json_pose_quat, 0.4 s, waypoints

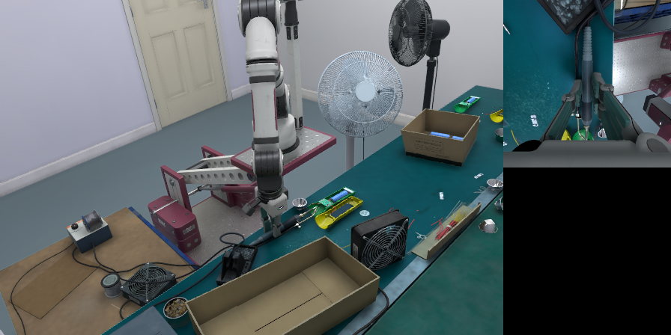R 573 -264 26, -14 10 -99, -98 15 16, 16. Camera 1237 -821 754, -68 52 -51, 66 74 -12
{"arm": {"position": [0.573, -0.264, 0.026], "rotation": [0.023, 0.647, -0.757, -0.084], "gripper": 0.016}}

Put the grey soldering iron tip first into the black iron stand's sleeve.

{"arm": {"position": [0.574, -0.268, 0.031], "rotation": [-0.111, 0.620, -0.752, -0.193], "gripper": 0.000}}
